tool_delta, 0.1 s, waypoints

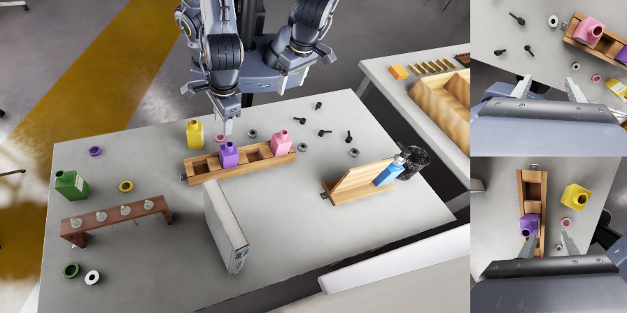R -6 540 474, 1 100 0, -44 0 90, 50. L 198 509 613, 1 100 0, -82 1 -57, 69. Base. Camera 693, 4 83 56, 100 -5 0

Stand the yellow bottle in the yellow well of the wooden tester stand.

R530515507500500502500 L490535499499500508500 B500500500
